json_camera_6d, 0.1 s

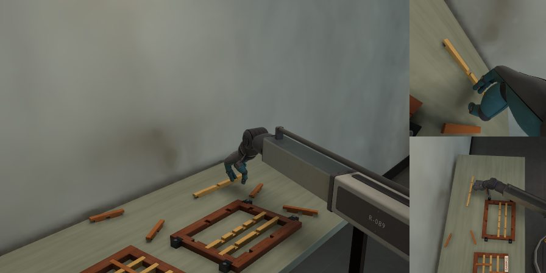R 120 153 1626, 22 82 52, -71 -23 66, 30, tips 14 25 122, 24 70 123, 7 70 123, -9 31 79, -18 32 70. Base. Camera 687, 0 -95 -30
{"arm": {"position": [0.120, 0.153, 1.626], "rotation": [-0.665, 0.518, -0.538, -0.714, -0.232, 0.660], "gripper": 0.030, "thumb": [0.014, 0.025, 0.122], "index": [0.024, 0.070, 0.123], "middle": [0.007, 0.070, 0.123], "ring": [-0.009, 0.031, 0.079], "little": [-0.018, 0.032, 0.070]}, "base": [0.000, 0.000, 0.000]}

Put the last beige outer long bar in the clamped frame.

{"arm": {"position": [0.119, 0.154, 1.628], "rotation": [-0.665, 0.518, -0.538, -0.714, -0.232, 0.661], "gripper": 0.030, "thumb": [0.014, 0.025, 0.122], "index": [0.024, 0.070, 0.124], "middle": [0.007, 0.070, 0.123], "ring": [-0.009, 0.031, 0.077], "little": [-0.018, 0.033, 0.070]}, "base": [0.044, 0.001, 0.000]}
